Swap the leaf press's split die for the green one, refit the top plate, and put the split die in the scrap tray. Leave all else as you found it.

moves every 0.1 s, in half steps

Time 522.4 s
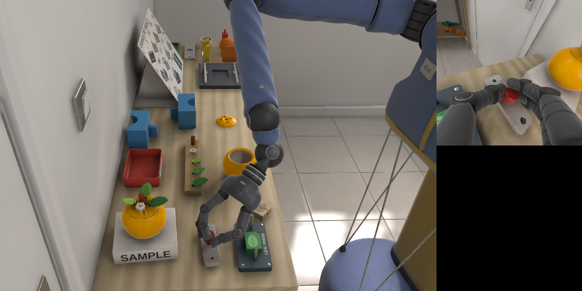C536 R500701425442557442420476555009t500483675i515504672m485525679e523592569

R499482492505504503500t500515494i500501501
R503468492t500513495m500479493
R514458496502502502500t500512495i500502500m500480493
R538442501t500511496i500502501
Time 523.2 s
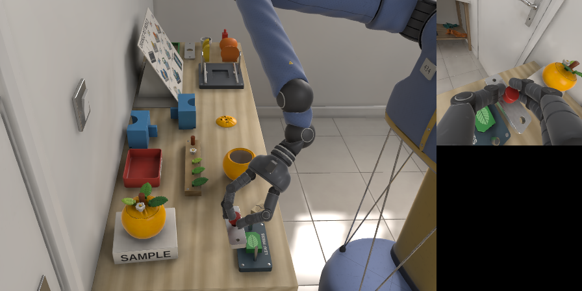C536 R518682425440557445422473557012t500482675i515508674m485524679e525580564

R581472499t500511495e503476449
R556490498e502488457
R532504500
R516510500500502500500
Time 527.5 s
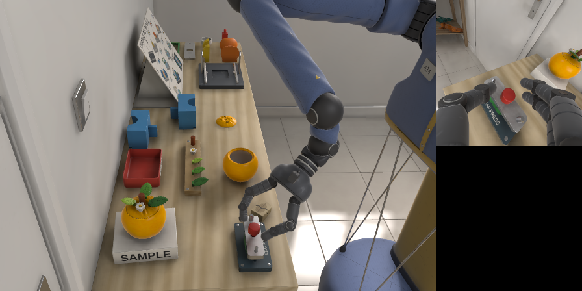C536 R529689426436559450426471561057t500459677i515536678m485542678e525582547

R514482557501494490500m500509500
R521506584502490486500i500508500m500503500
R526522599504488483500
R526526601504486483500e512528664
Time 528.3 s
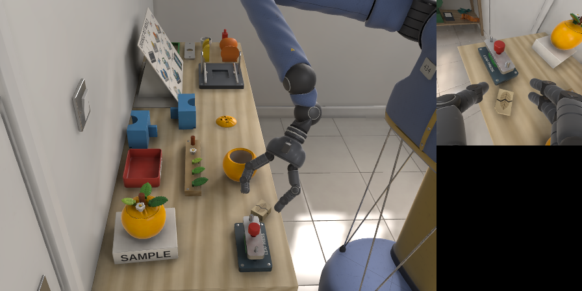C536 R536696457454570445415483550081t500447676i515551678m485551678e528587594

R503518508
R502510502
hold
R504500499
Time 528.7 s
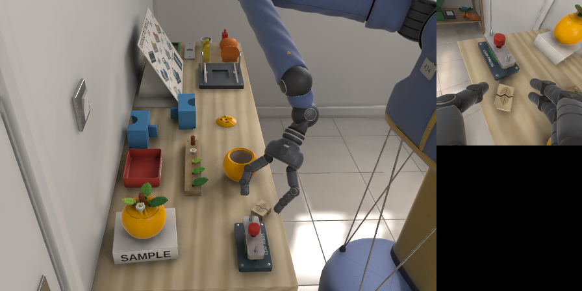C536 R536699458455571445414484549081t500447676i515551678m485551678e528590597

hold
hold
R503512495500498500500t500504500i500496500m500496500
R505528493500496500500t500512500i500488500m500488500
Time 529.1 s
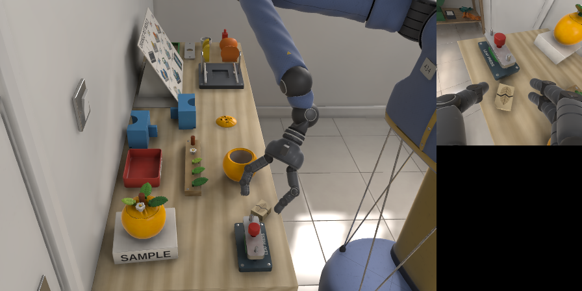C536 R536700458456571445414484549080t500448676i515550678m485551678e528591597

R505536495t500512500i500488500m500488500
R506530497t500512500i500488500m500488500
R506520497t500512500i500488500m500488500e501526510
R504508497t500512500i500488500m500488500e503514510
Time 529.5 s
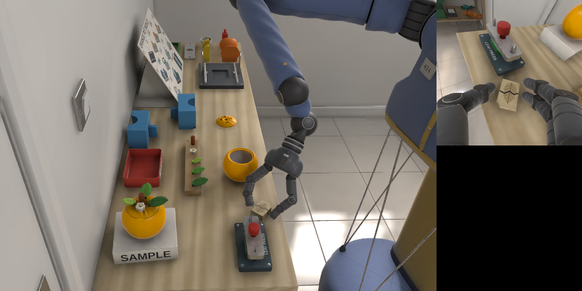C536 R537707458456571445414484548050t500463677i515535678m485536678e528598598

R502502498t500512500i500488500m500488500e503508510
R502502500500498500500t500503499i500498499m500497499e501504510
Rt500510497i500493498m500492498
Rt500518493i500488496m500485495
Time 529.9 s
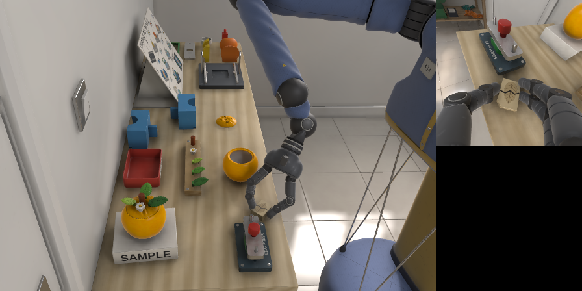C536 R537708458457571444413484547033t500472676i515526677m485529678e528599598

Rt500523491i500484495m500481494
Rt500520492m500479493
Rt500519493i500493498m500474492
R502492498t500519493i500498500m500472491
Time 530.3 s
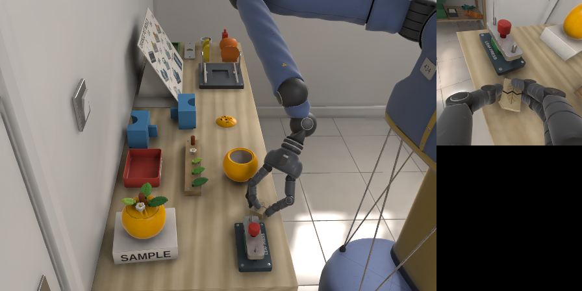C536 R537707458457571444413484547022t500477674i515511673m485531679e528598598

R502484498m500471491
R502470500i500501501
R496458503500502500500t500517493
R475444511500508500500t500516494i500502501m500474491
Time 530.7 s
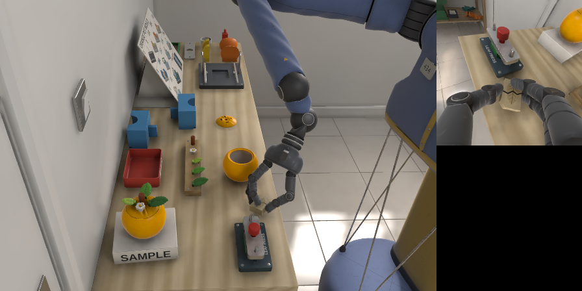C536 R536702458457571444413484547021t500478675i515511673m485531679e528594599

R451438523500514500500m500475492
R424446535500522500500t500515495i500503502e513444522
R409460541502526500500m500473491e513456522
R403474543502528502500t500514495e513468524
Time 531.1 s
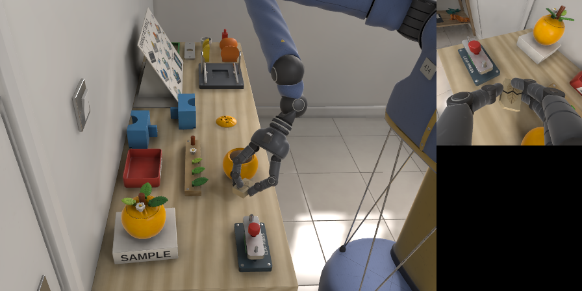C536 R521692465450571451421485559022t500477675i515513674m485531679e531583603

R401482546500528502500m500477493e511480523
R397484546500528502500t500513496m500479494
R399488546502528500500t500512496i500502501m500478493
R401492544502528500500i500503501m500477493
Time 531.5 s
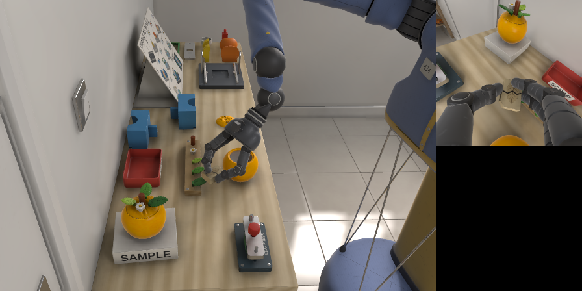C536 R500689475441571461434485573023t500477676i515513675m485531679e532579607

R399492544500530502500t500511496
R399494546500530502500e499498496
R399496546500528502500e497498490
R399496544502528502500
